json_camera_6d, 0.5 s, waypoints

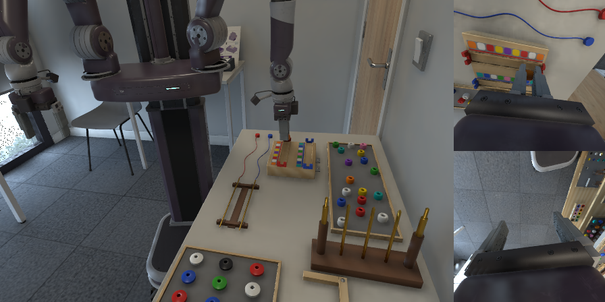R -508 -53 819, 8 87 49, 100 -5 -6, 94. L 193 -54 969, 13 87 47, 27 -49 83, 17. Base. Camera 519, -8 -87 -49
{"right": {"position": [-0.508, -0.053, 0.819], "rotation": [0.029, -0.494, 0.869, 0.997, -0.053, -0.064], "gripper": 0.094}, "left": {"position": [0.193, -0.054, 0.969], "rotation": [-0.954, -0.015, 0.300, 0.269, -0.491, 0.828], "gripper": 0.017}, "base": [0.000, 0.000, 0.000]}

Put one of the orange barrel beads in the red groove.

{"right": {"position": [-0.508, -0.053, 0.819], "rotation": [0.029, -0.494, 0.869, 0.997, -0.053, -0.064], "gripper": 0.094}, "left": {"position": [0.194, -0.050, 0.972], "rotation": [-0.953, -0.015, 0.302, 0.270, -0.492, 0.828], "gripper": 0.014}, "base": [0.000, 0.000, 0.000]}
